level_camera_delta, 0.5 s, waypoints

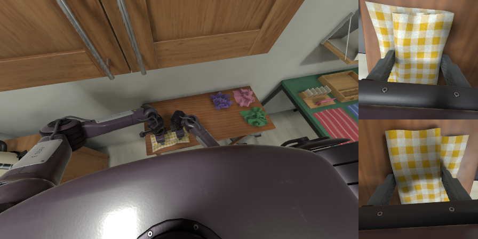R -5 750 280, 0 100 0, 26 0 -97, 74. L -115 751 247, 1 100 0, -26 0 97, 74. Base. Head -12 63. Camera 1529, 0 89 45, 100 0 0

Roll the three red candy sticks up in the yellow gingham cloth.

R500500500500500500498 L500500500500500500494 B500500500 E500500
